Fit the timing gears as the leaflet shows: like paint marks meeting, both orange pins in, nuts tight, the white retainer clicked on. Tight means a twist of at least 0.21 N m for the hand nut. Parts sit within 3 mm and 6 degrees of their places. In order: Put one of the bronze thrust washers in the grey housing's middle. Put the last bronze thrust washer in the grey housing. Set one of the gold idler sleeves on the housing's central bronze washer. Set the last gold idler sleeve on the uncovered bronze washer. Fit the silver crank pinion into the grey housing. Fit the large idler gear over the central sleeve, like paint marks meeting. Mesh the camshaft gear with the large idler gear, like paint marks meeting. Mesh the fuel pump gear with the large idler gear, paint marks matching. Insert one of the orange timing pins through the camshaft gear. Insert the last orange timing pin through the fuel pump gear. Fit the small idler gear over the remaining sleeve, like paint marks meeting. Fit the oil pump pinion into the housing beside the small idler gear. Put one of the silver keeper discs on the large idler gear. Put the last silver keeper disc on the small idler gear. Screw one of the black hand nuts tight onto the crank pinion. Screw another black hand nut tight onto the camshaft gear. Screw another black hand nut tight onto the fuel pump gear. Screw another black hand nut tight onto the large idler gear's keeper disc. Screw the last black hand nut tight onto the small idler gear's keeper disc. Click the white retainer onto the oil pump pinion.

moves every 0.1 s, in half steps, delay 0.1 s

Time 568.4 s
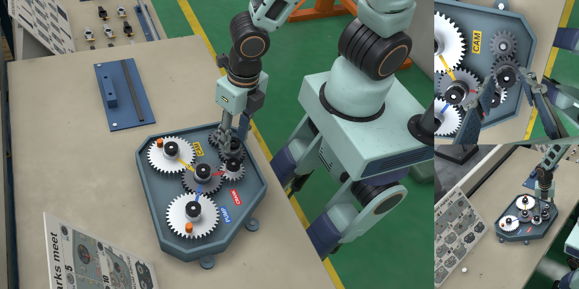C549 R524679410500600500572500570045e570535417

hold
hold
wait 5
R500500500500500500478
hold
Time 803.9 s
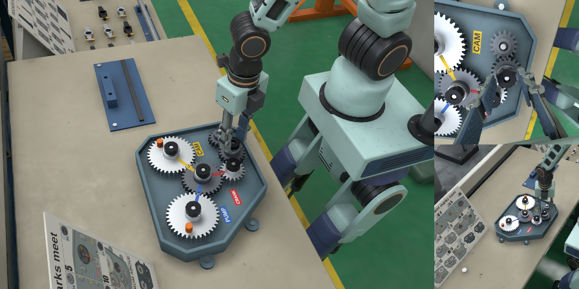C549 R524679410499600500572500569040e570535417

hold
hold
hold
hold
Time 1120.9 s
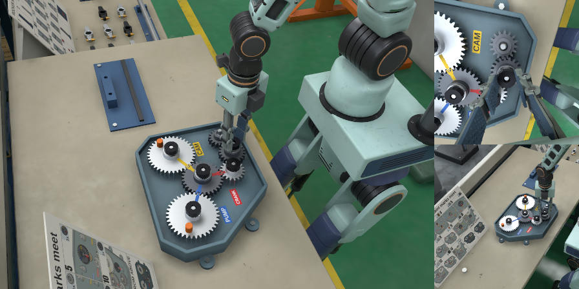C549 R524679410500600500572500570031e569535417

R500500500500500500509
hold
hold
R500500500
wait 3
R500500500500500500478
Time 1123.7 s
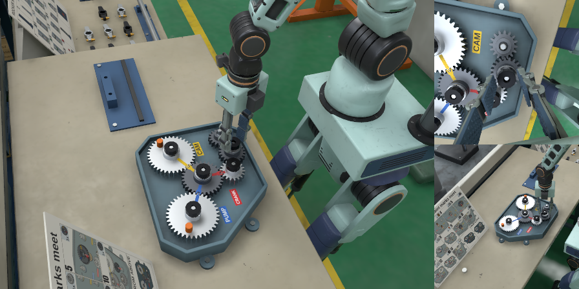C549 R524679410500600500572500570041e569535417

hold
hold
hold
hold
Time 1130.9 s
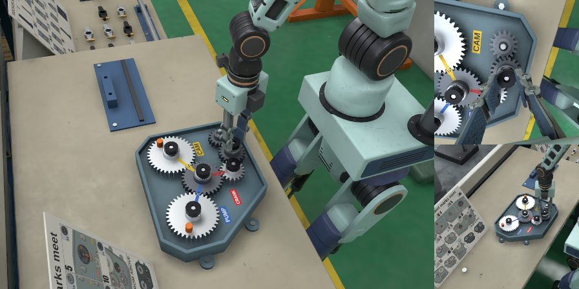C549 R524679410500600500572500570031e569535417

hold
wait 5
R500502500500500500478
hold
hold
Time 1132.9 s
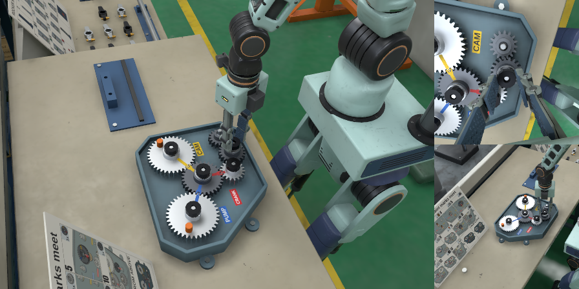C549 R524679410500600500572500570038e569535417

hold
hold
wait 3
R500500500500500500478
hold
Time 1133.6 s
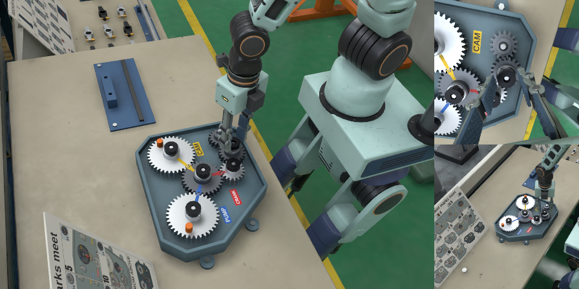C549 R524679410500600500572500570041e570535417

hold
hold
hold
hold
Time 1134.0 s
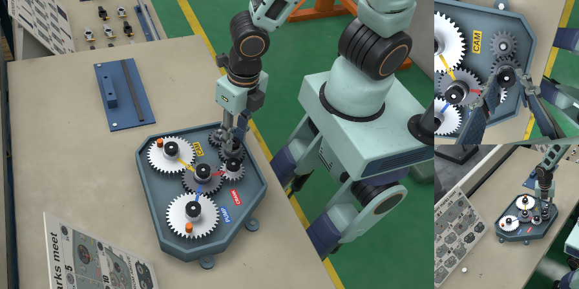C549 R524679410500600500572500570032e570535417

hold
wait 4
R499500498500500500514
R499500498500500500509
hold
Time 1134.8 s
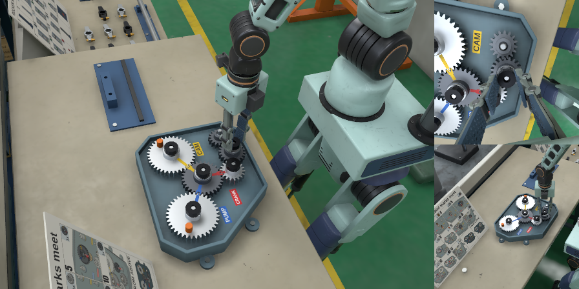C549 R524679410500600500572500570035e570535416

hold
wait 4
R501500502500500500478
hold
R500500500
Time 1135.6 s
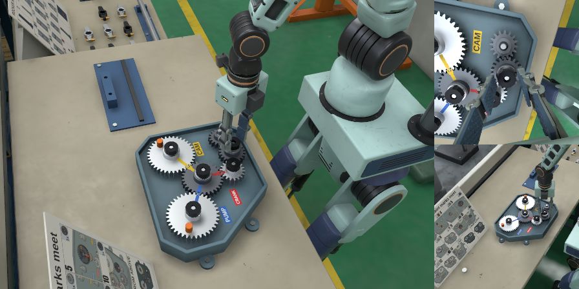C549 R524679410500600500572500570038e570535416

hold
hold
hold
hold
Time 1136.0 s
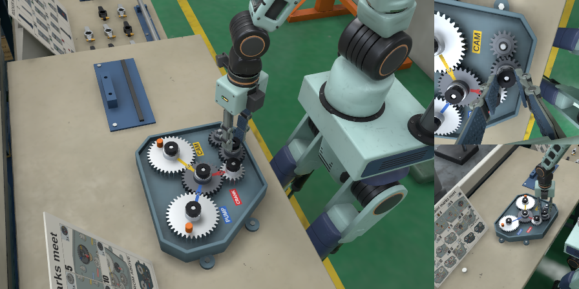C549 R524679410500600500572500570031e570535416

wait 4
R500500500500500500514
R500500500500500500509
hold
hold
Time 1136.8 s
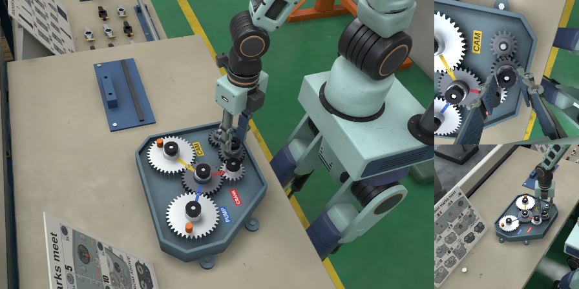C549 R524679410500600500572500570041e570535417

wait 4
R500500500500500500478
hold
hold
hold
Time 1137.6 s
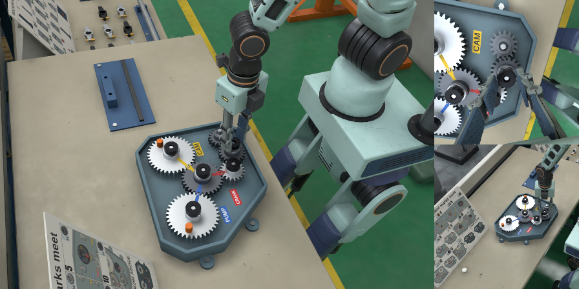C549 R524679410500600500572500570033e570535417

hold
hold
hold
hold
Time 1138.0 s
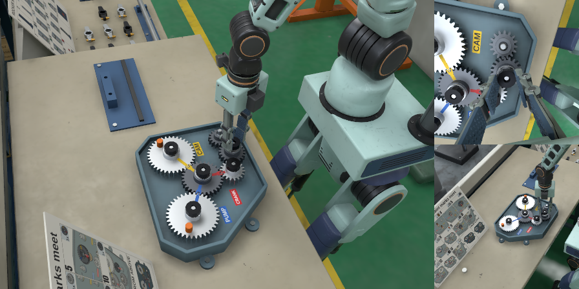C549 R524679410500600500572500570031e570535416

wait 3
R500500500500500500515
R500500500500500500509
hold
hold
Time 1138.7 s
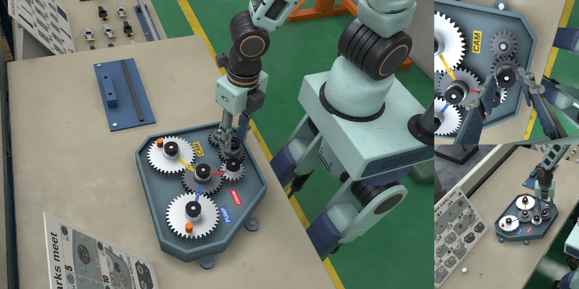C549 R524679410500600500572500570040e570535416

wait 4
R500500500500500500478
hold
hold
hold
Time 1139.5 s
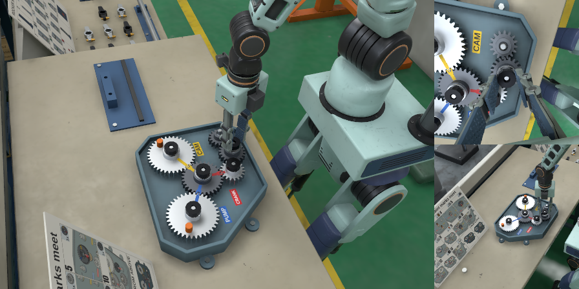C549 R524679410500600500572500570032e570535416

hold
hold
hold
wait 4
R500500500500500500514
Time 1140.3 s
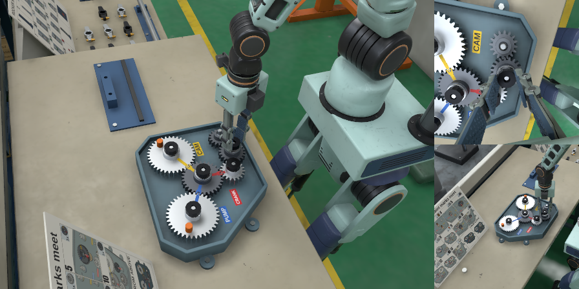C549 R524679410500600500572500570031e570535416

R500500500500500500509
hold
hold
hold
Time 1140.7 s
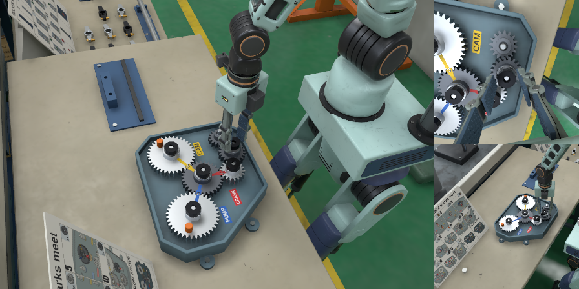C549 R524679410500600500572500570041e570535416

hold
hold
hold
R500500500500500500478
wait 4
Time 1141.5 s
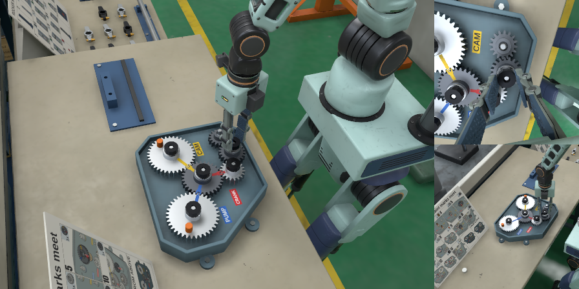C549 R524679410500600500572500570032e570535417

hold
hold
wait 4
R500500500500500500515
R500500500500500500509
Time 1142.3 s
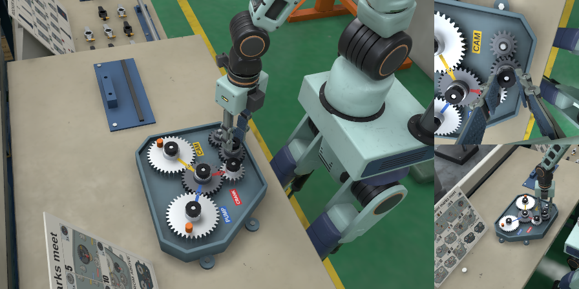C549 R524679410500600500572500570031e570535416

hold
hold
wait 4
R500500500500500500478
hold
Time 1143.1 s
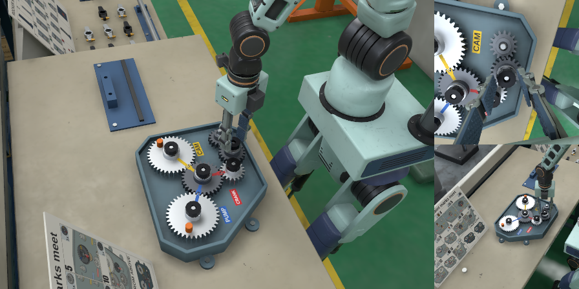C549 R524679410500600500572500570041e570535416

hold
hold
hold
hold
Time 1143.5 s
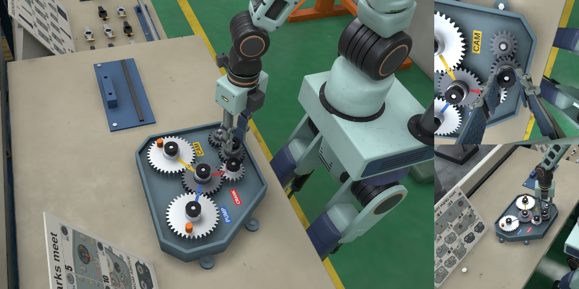C549 R524679410500600500572500570032e570535416

hold
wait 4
R500500500500500500514
R500500500500500500509
hold
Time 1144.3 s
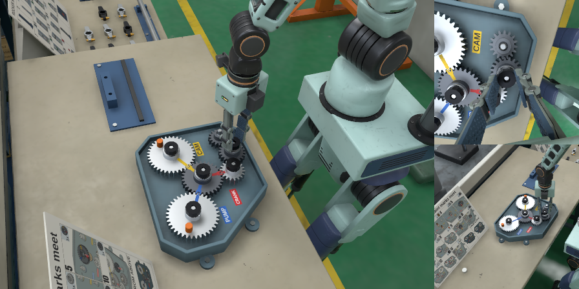C549 R524679410500600500572500570033e570535416

hold
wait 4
R500500500500500500478
hold
hold
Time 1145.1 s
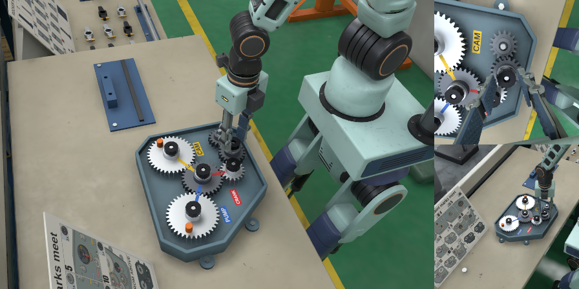C549 R524679410500600500572500570038e570535416

hold
hold
hold
hold
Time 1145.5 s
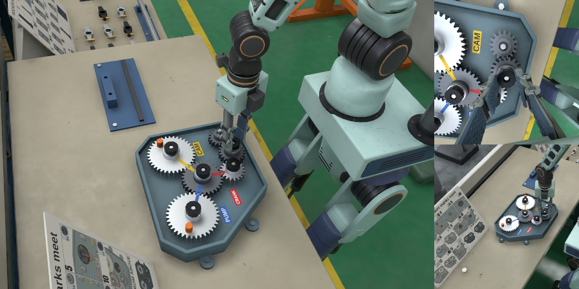C549 R524679410500600500572500570031e570535416

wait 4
R500500500500500500515
R500500500500500500509
hold
hold
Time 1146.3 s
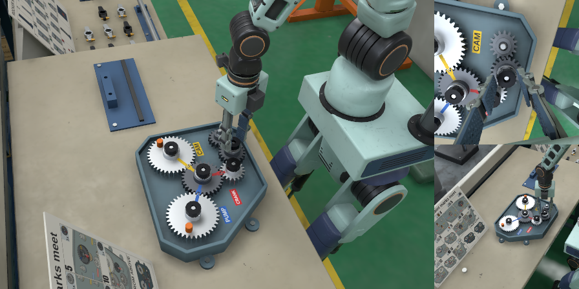C549 R524679410500600500572500570044e570535416

hold
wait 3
R500500500500500500478
hold
hold
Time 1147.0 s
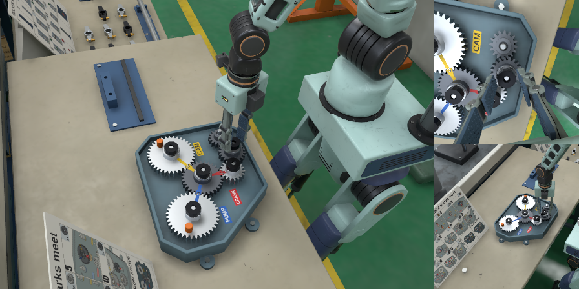C549 R524679410500600500572500570037e570535416

hold
hold
hold
hold
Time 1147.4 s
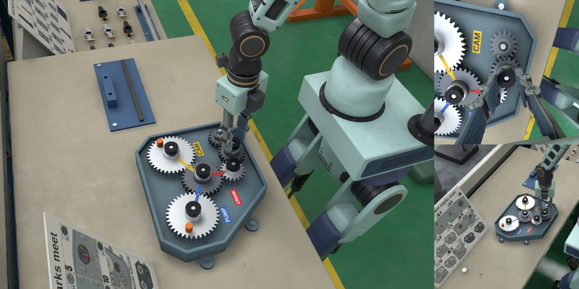C549 R524679410500600500572500570031e570535416

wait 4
R500500500500500500515
R500500500500500500509
hold
hold
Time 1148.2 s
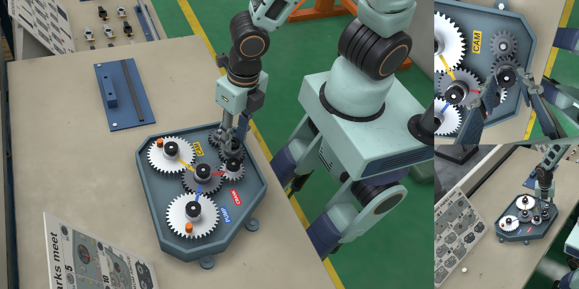C549 R524679410500600500572500570041e570535416

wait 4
R500500500500500500478
hold
hold
hold
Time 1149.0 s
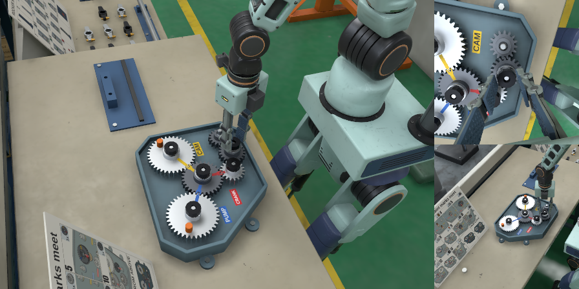C549 R524679410500600500572500570033e570535416

hold
hold
hold
hold
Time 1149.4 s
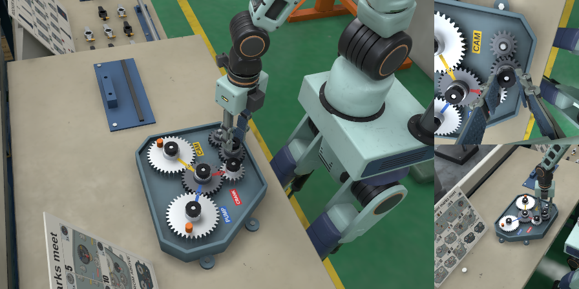C549 R524679410500600500572500570031e570535416

hold
hold
hold
R500500500500500500515
R500500500500500500509
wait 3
